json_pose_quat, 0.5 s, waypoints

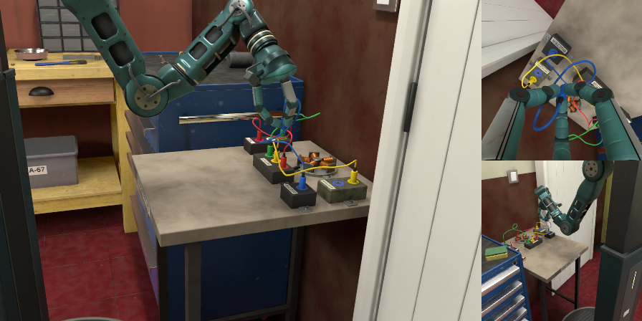R 526 0 973, 28 -4 -96, -39 91 -16, 7, tips 0 -11 150, 11 6 151, -11 6 150. Base. Camera 338 -949 1246, 9 93 -36, 100 -9 3
{"arm": {"position": [0.526, 0.000, 0.973], "rotation": [0.135, -0.209, 0.967, -0.053], "gripper": 0.007, "thumb": [0.000, -0.011, 0.150], "index": [0.011, 0.006, 0.151], "middle": [-0.011, 0.006, 0.150]}, "base": [0.000, 0.000, 0.000]}

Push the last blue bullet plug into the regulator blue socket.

{"arm": {"position": [0.608, 0.003, 0.973], "rotation": [0.118, -0.388, 0.914, -0.021], "gripper": 0.025, "thumb": [0.000, 0.016, 0.131], "index": [-0.023, -0.013, 0.121], "middle": [0.022, -0.013, 0.121]}}
